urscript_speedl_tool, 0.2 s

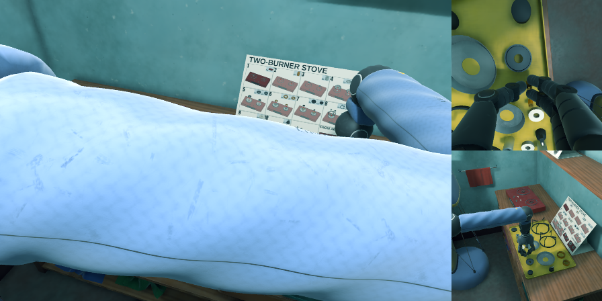R 293 616 553, 0 100 1, -50 0 -87, 0, tips 0 -12 177, 15 10 178, -15 10 178. Base. Camera 677, 3 61 79, 100 -5 0

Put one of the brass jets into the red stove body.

speedl(in_tool([-0.004, 0.004, -0.084, 0.00, 0.00, 0.00]), a=5)
rq_move(255)
set_thumb([0.000, 0.000, 0.000])
set_index([0.000, 0.000, 0.000])
set_middle([0.000, 0.000, 0.000])
set_base([0.000, 0.000, 0.00])
